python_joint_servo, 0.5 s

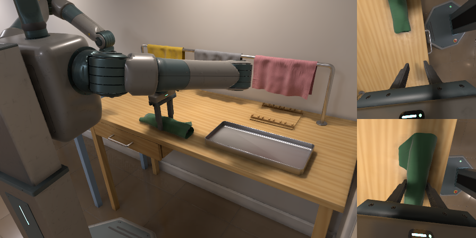R joints 75 39 -93 129 73 -88 11, 443 -147 819, 0 0 -100, -98 18 0, 63. L joints 118 29 -126 130 -83 59 -8, 450 132 933, 0 0 -100, -99 17 0, 50. Torso joints 681. Base. Camera -428 -751 1419, 75 46 -48, 48 -87 -8
right.servo_j([1.307, 0.679, -1.624, 2.251, 1.267, -1.533, 0.199])
right.gripper.move(0.063)
left.servo_j([2.064, 0.509, -2.192, 2.275, -1.453, 1.025, -0.141])
left.gripper.move(0.050)
torso.move(0.681)
base.move(0.000, 0.000, 0.000)

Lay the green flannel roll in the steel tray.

right.servo_j([1.322, 0.678, -1.612, 2.261, 1.290, -1.545, 0.206])
right.gripper.move(0.055)
